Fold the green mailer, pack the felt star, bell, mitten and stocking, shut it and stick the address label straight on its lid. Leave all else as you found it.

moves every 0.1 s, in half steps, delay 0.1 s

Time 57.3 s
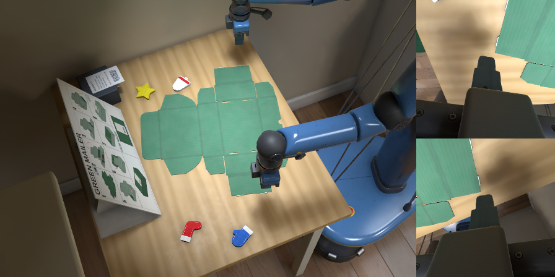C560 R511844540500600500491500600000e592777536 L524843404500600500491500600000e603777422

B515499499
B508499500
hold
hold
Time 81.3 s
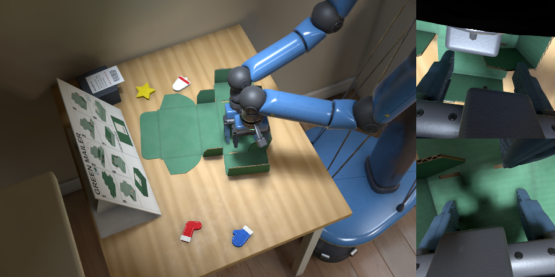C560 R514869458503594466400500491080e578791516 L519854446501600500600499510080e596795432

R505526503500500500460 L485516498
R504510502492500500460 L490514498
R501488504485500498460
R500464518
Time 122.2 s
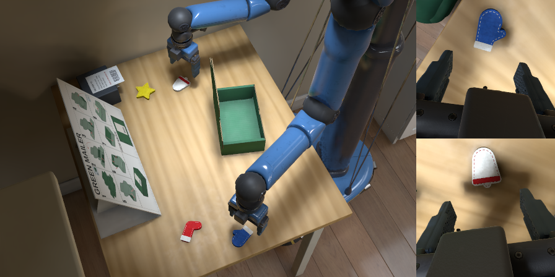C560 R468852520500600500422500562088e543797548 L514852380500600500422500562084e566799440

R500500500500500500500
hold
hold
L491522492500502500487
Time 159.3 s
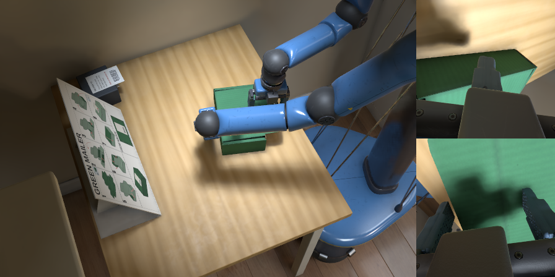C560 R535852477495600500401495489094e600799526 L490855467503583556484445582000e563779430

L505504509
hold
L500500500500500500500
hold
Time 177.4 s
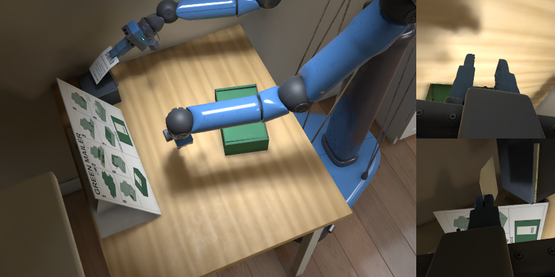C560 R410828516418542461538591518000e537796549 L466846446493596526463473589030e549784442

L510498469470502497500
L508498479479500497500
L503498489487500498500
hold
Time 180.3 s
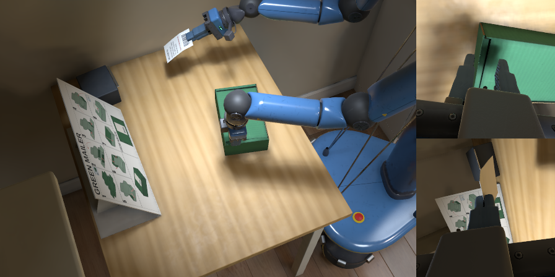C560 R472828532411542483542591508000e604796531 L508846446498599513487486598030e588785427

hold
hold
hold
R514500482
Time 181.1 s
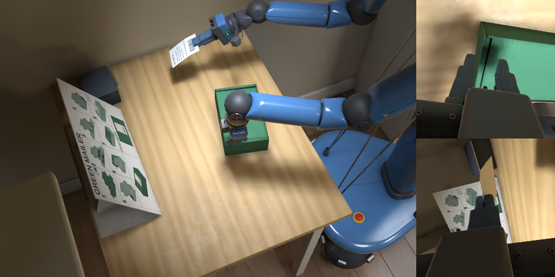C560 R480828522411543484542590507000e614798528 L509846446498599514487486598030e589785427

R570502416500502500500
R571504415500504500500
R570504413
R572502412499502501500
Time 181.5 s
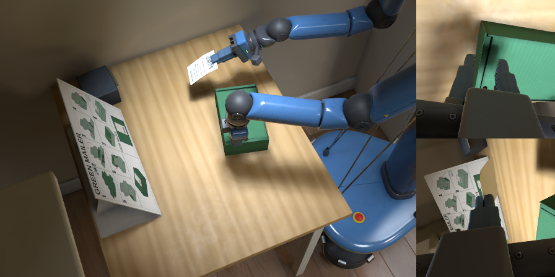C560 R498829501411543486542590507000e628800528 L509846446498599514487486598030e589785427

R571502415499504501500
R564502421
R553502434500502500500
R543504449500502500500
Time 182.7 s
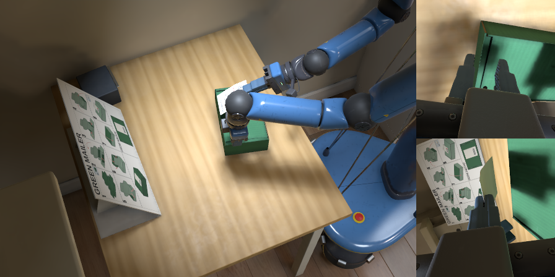C560 R516834479410542489542591505000e634799532 L509846446498599514487486598030e589785427

R511520501 L496500528
R515516502 L493500541
R515516502 L493500552
R515520502 L491500562
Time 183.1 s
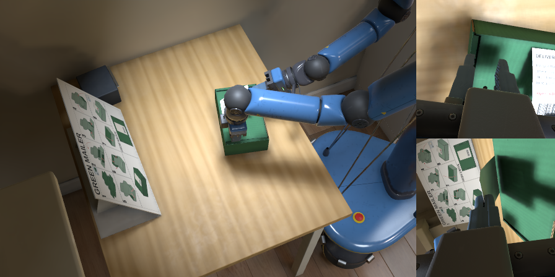C560 R519838479410542489542591505000e635799533 L507846454498599513487486598030e587783431

R515522502 L489500569
R513522502 L488502570
R513522502 L489506566
R511522501 L495512555
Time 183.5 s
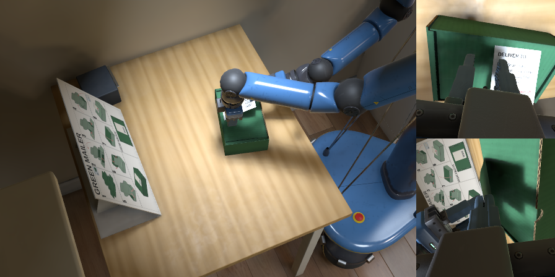C560 R522843479410542489542591505000e636799534 L505847469498599513487487598030e581777438

R511524501 L500516543
R508522500 L500518530503500500500
R507520502 L500516518
R506516500 L501514510
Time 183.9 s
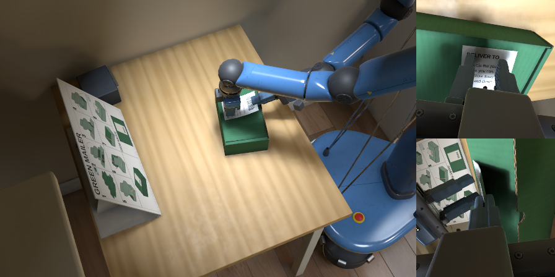C560 R524848480410542489542591505000e636799534 L505851477499599514487486598030e579774442

R504514499 L501514504
L500512500
R500502500500498500516 L500512500500500500500
L500512500
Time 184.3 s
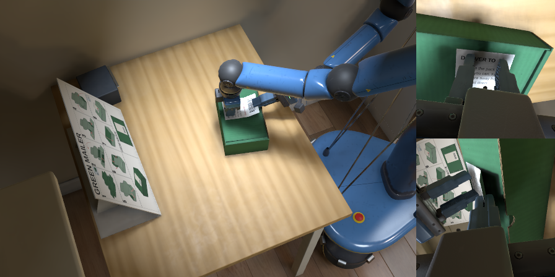C560 R524850480410542489541591505000e636799534 L505852477498599514487486598030e578773443

hold
hold
R499500499500500497500 L500510500
R499498499 L500502500
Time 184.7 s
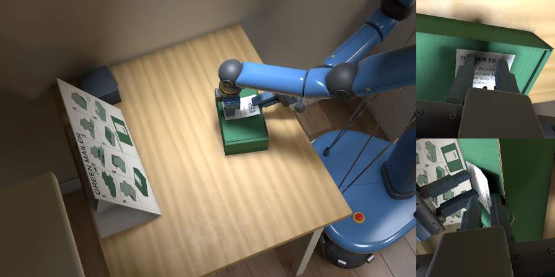C560 R525850480410542488541591506016e636799534 L505852477498599513487487598030e578773443

R500494500 L500494500
R510488502 L503486500
R521484505 L506482500
R527474516 L511486501
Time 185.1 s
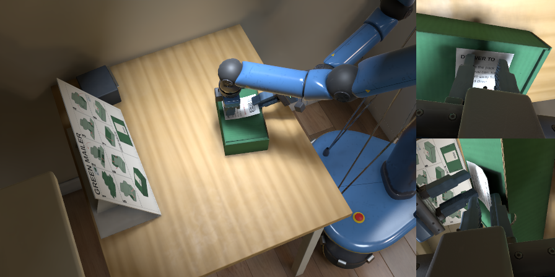C560 R527848480410543488543590506016e638799536 L505850477499599514487486598030e580775442

R525460531499500501540 L518494502
R512454559500500500540 L524500503
R498452582500500500540 L530506503
R492456587501500501537 L528512504
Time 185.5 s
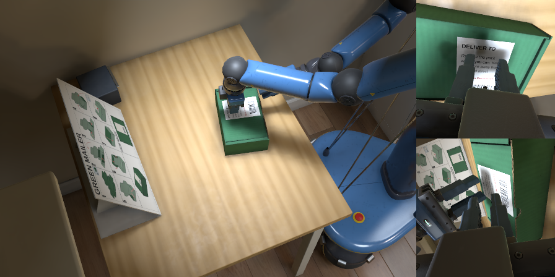C560 R530840490411543488543590506030e649796541 L509850478498599514487486598030e585779441

R490464582501500501500 L525518504
R491474565 L515518502
R493482546 L506514500
R496490525 L501512499
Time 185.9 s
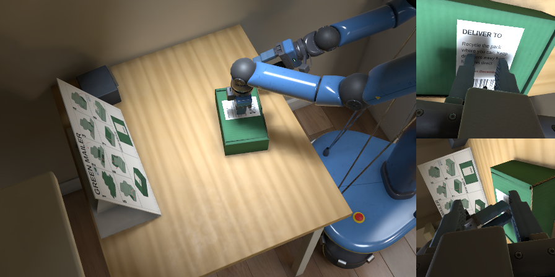C560 R528832507410542488542591506060e656795536 L514853478498599514488486598030e588781441

L501510499
L507500499
L515490502
L530488503
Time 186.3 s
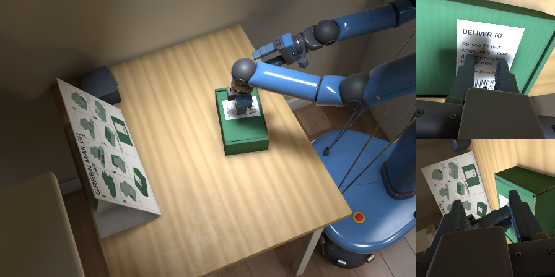C560 R528832508410543488542590506060e657795536 L515852479498599514487486598030e590783440

L541490504
L539502505
L525512504
L513516502
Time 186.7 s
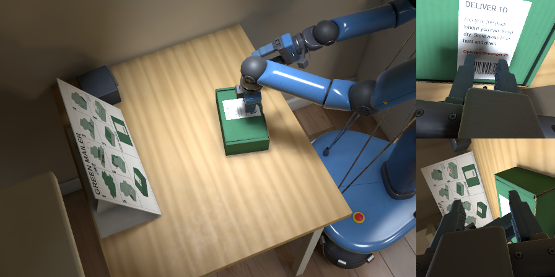C560 R528831508410542488542591506060e657795536 L522852479498599514487486598030e596787439

L503514500
L500510500
L500506500
L500482494
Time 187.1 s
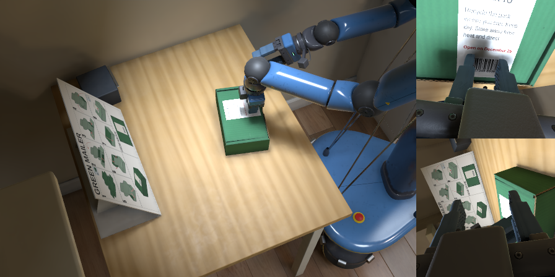C560 R528832508410542488542591506060e657795536 L523853479498599514487486598030e597787439

L501452483501500499530
L501438451
L506442417
L508450404
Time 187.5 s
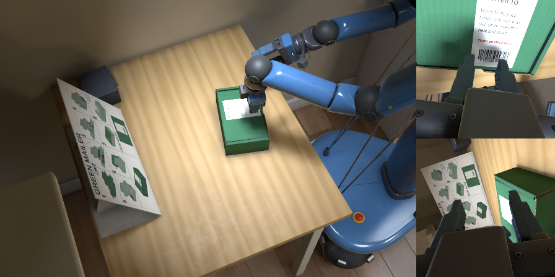C560 R528832508410543488542591506060e657795536 L524842469498599515487485598035e600790434

L507458408
L504468427
L501478451
L501490475
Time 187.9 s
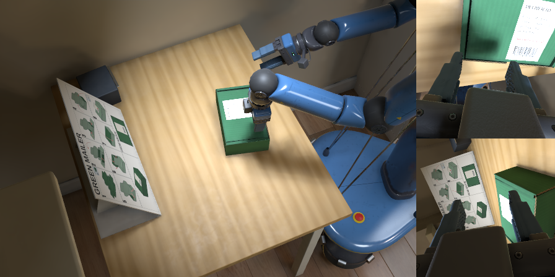C560 R528832508410542488542591506060e657795536 L525834453498599515487485598060e602792428

hold
hold
hold
hold
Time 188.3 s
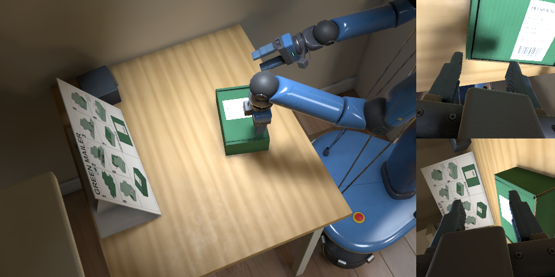C560 R528832508410543488542591506060e657795536 L525834452499599515487485598060e602792428

hold
hold
hold
hold
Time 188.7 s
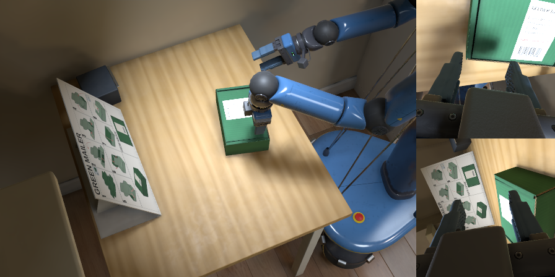C560 R528832508410543488542591506060e657795536 L525834452499599514487485598060e602792428

hold
hold
hold
hold
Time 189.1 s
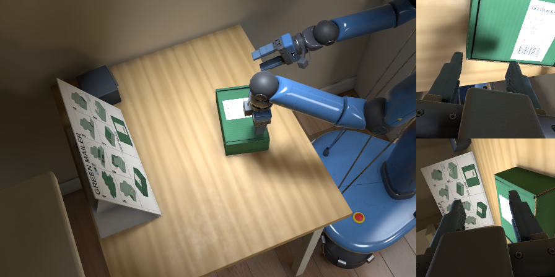C560 R528832508410543488542591506060e657795536 L525834452499599514487485598060e602792428

done
